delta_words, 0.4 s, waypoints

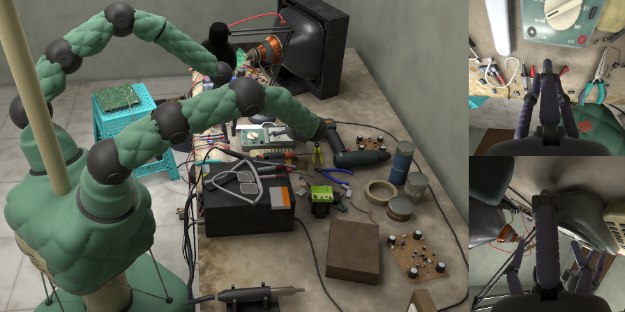R 171 970 1353, -25 55 80, -23 77 -60, 102. L -39 979 1336, 7 100 3, 61 -2 -79, 25. Camera 1022, -1 63 78, 100 2 0

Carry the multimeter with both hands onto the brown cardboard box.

R down 9 tipright 2 L up 17 tipaway 0
